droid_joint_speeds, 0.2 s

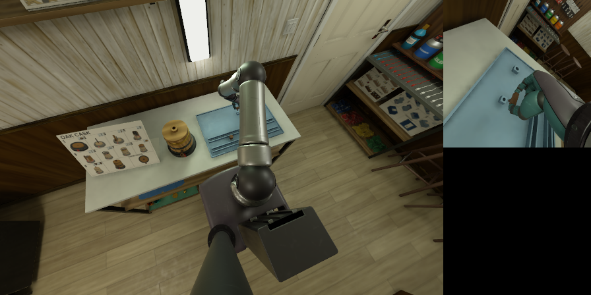R joints 20 74 15 66 -71 54 125, 628 -228 96, 0 -1 -100, 0 -100 1, 16, tips 15 24 124, 15 67 126, 6 44 63, -10 42 57, -22 41 52. Torso joints 875. Base. Camera 2 131 919, 40 -15 -90, -35 -94 0

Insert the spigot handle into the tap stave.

[-0.18, -0.43, 0.07, 0.61, 0.03, 0.12, 0.38, 0.99, 0.000, 0.000, 0.000, 0.000, 0.000, 0.000, 0.000, 0.000, 0.000, 0.000, 0.000, 0.000, -0.002, 0.006, -0.005, -0.003, 0.000, 0.000, 0.00]
